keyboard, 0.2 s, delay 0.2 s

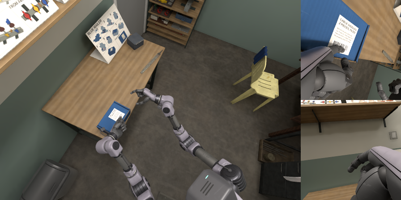R -9 921 438, -87 45 -18, -43 -56 70, 46, tips 15 5 124, 24 88 125, 5 44 75, -11 40 66, -27 38 59. L -55 950 298, 75 -9 66, 26 -87 -42, 0, tips 31 -83 87, 30 -140 101, 5 -40 64, -11 -38 59, -27 -36 54. Base. Camera 1940, 9 90 42, 99 -10 0

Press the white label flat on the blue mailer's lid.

L> index 0 0 -1
